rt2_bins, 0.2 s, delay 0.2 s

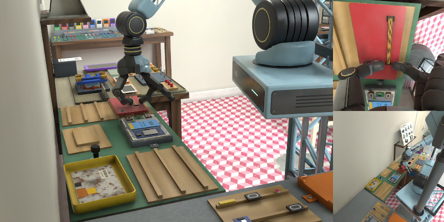R 486 -260 28, 0 0 -100, -97 -25 0, 19, tips 0 -22 158, 30 124 157, 0 20 160, -30 124 157. Base. Camera 428 1025 442, -4 -94 -33, -100 5 -4

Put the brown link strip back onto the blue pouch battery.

0 128 128 128 128 128 128 226 128 128 128 128 128 128 128 127 128 128 128 128 128 128 128
